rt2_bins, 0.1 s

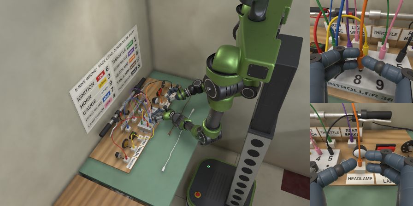R 521 -169 118, 92 0 -38, 4 -100 8, 13, tips 0 -16 129, 12 14 131, -12 14 131. L 561 4 70, 95 24 -20, 22 -97 -8, 3, tips 0 9 127, 12 -11 130, -12 -12 131. Base. Camera -56 1001 1390, 35 -60 -72, -90 -44 -7

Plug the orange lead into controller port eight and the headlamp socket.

0 128 128 128 128 128 128 229 128 128 128 128 128 128 128 128 128 128 128 125 128 128 128 255 128 128 128 128 128 128 128 128 128 128 128 128
